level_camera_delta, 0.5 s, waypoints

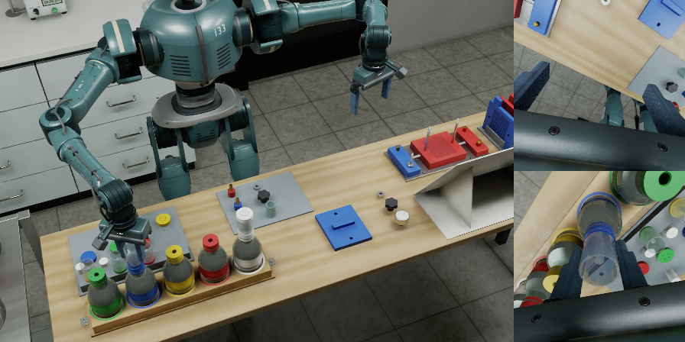R -347 1162 930, 0 100 0, -97 0 25, 37. L 286 1049 1375, 0 100 -1, -81 -1 -59, 110. Base. Camera 2169, -2 69 72, 100 3 0

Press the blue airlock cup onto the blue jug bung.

R500500500500500500515 L500500500 B500500500
